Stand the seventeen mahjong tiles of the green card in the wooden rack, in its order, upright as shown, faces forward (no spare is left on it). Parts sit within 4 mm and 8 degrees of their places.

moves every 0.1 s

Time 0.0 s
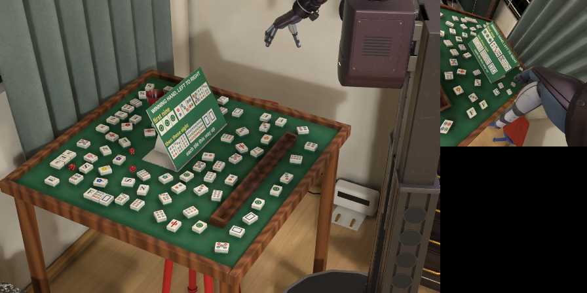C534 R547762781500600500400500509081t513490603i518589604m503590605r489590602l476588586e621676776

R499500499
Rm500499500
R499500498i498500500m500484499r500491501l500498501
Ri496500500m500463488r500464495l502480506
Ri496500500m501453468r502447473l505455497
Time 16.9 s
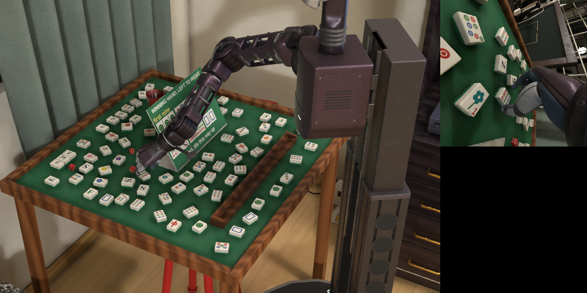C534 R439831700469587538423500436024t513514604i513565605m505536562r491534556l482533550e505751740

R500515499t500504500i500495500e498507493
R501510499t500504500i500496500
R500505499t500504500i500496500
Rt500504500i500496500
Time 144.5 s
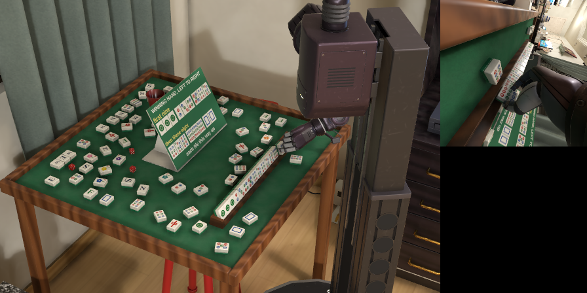C534 R546827729426554540452500412013t514521604i514556605m506538553r492536546l481535543e581739755

R498501498
hold
hold
hold
R500499499500500498500t501509498i500491498
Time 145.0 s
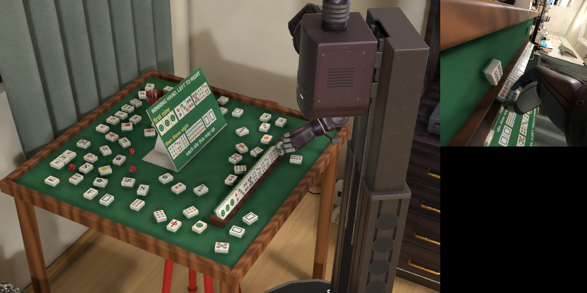C534 R546828729427555540452500412013t514521604i514556605m506538553r492536546l481535543e581740755

R499499499499500497500t501500500i500499500
R499499499498500497500t500498500i500502500
R500498498498500497500t500496500i501504500
R504494496499500497500t499490500i500511500m500499502r500500501l500500501
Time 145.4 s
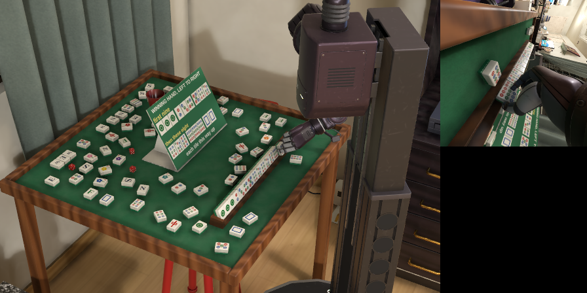C534 R547827729429559539452500412019t514517604i514560605m506538553r492536547l481535543e580738757

R506488493498500498500t499490500i500511500m500499506r500499503l501499504
R498480483491498500500t499493500i499508500m500498506r500498506l500499503
R486474472483496502500i499503500m500500505l501498503
R478476460474492502500m500500504r500500502l500499504
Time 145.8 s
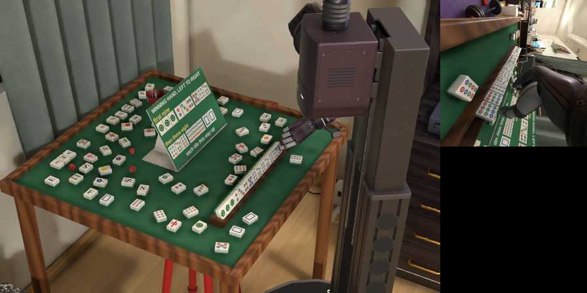C534 R544818720428564526455485412031t513509604i513569605m506536560r492534552l482533547e578734759

R475481451469489501500r500500502
R475485447466486499500
R478489447466483496500
R482492449468479493500r500500502l501500501
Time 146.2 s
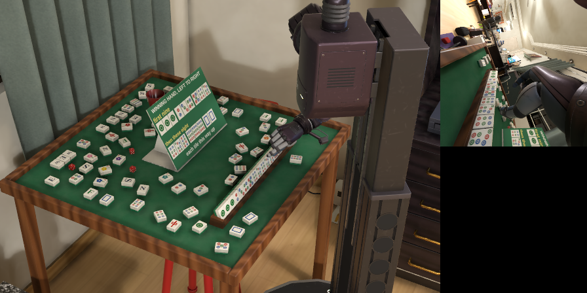C534 R535813696430568477472445422032t513509604i513570605m506536562r492534554l482533549e570737760

R485494453471476490500
R489496459475473486500
R493497466479471483500
R495498475486469481500
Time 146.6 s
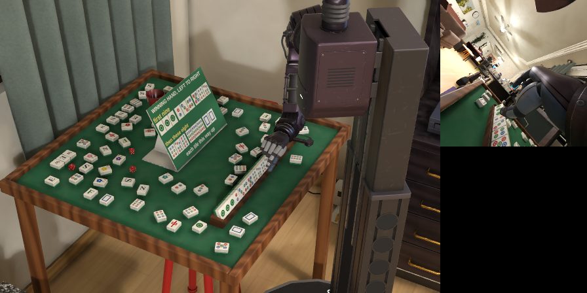C534 R533810679463564433485424436032t513509604i513570605m506536562r492534555l482533550e558744758

R496500483492468480500
R495501495500469478500
R493501505506469477500
R489503516514472478500
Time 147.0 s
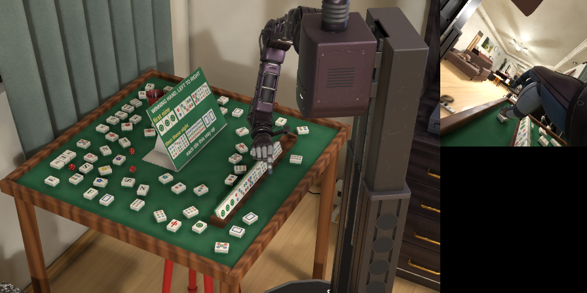C534 R532811678516569429492429430032t513509604i513570605m506536562r492534555l482533550e541743756

R484505525521475479500
R478506534527479481500
R473508541531484483500e464479496
R470510543532489487500
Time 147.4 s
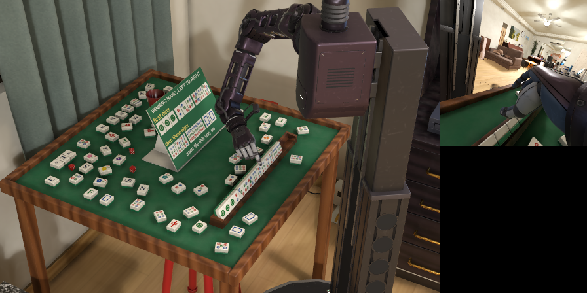C534 R524814694550580468500464407032t513509604i513570605m506536562r492534555l482533550e526735755

R469512542530494491500
R473515534525497494500
R479516526519499497500
R486514516512500499500
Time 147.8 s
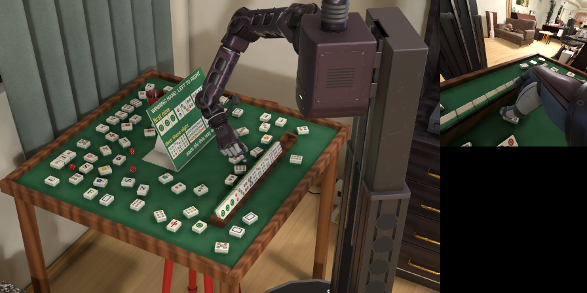C534 R514821709557582497502496400032t513509604i513570605m506536562r492534555l482533550e517732752

R492511508507500500500
R497506503
hold
R501500499
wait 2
